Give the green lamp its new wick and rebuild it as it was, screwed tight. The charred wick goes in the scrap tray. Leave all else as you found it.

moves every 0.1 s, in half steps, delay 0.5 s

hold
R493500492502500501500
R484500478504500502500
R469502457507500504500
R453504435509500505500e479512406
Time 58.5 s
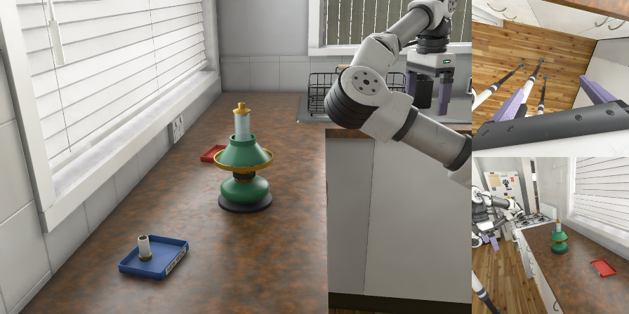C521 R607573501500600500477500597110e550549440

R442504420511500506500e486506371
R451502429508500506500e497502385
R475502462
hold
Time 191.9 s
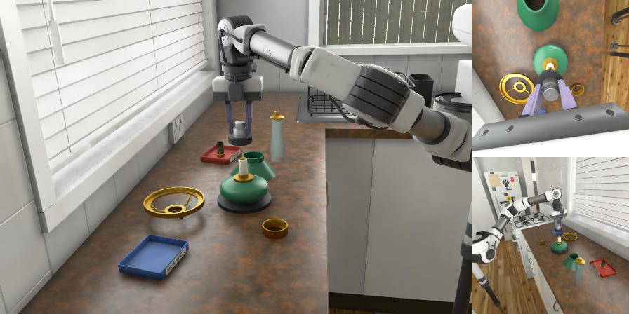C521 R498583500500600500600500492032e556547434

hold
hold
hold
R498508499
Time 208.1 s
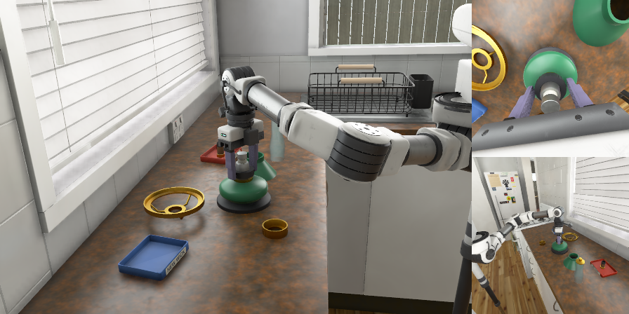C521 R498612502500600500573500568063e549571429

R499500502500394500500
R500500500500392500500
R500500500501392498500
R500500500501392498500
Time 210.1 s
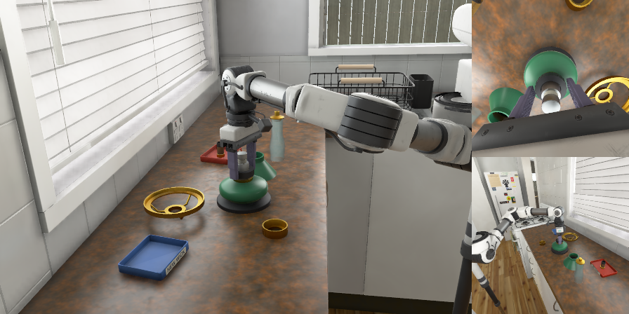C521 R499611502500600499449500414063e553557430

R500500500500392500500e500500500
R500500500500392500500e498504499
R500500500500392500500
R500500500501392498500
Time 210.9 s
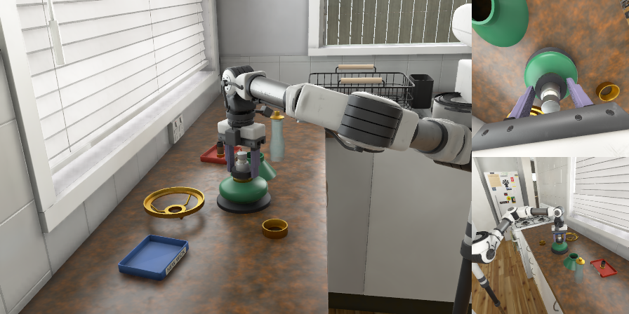C521 R498611502500600499585500448063e553557430

hold
hold
R500500500500502500479
hold
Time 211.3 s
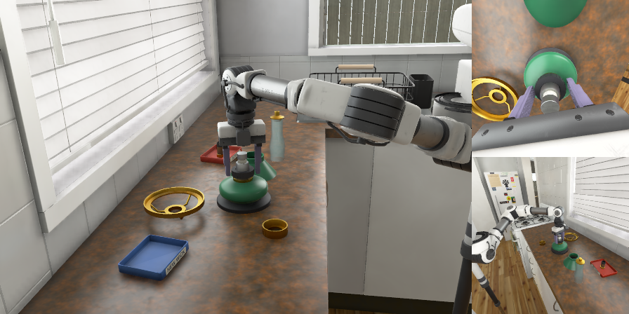C521 R498611502500600499599500517063e555553431

hold
hold
hold
hold
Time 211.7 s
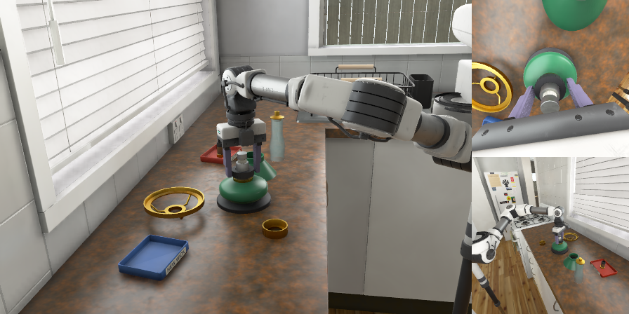C521 R498611502500600499595500533063e555552431

hold
hold
R500500500500522500500
R500502500500548500500
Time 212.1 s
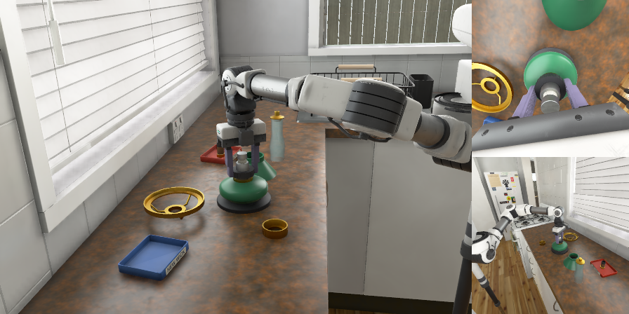C521 R498611502500600499595500532054e555552431

R500502500500576500500
R500502500500594500500
R500502500500604500500
R498502499500608500500
R498502499500608500500
R498502499500608500500
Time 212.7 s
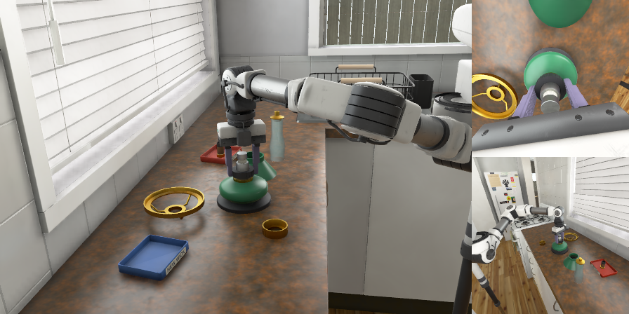C521 R498611502500600499600500510054e555553431

R498502499500608500500
R498502499500606500500
R498502499500606500500
R498502499500608500500
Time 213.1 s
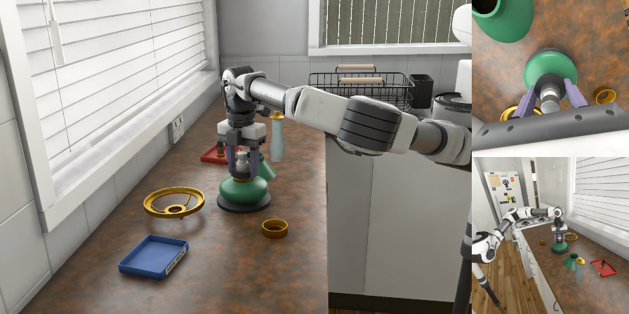C521 R499612502500600500579500439054e553559430

R497502501500608500500e491530500
R497502501500608500500e498508499
R497502501500608500500e503492499
R497502501500608500500
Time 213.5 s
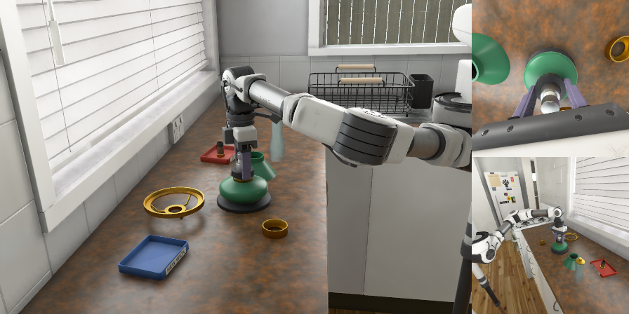C521 R499612502500600499514499401054e551564429

R497502501502608501500
R497502501502608501500e500502500
R499502502500606500500e502492501
R499502502502606501500
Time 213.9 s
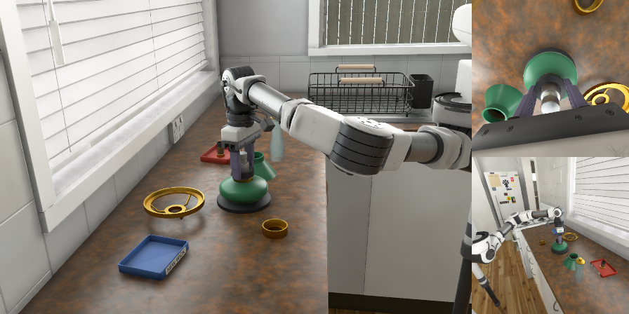C521 R499612502501600499440500420054e550568429

R499502502502608501500
R499502502500608500500e500500500
R499502502500608500500e504486500
R499502502502608501500
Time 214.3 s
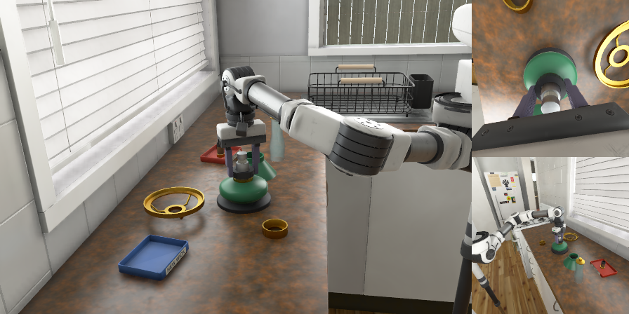C521 R499612502500600499401500485054e550568429

R500502500500608500500
R502502501500608500500e504492497
R502502501500608500500
R502502501500608500500
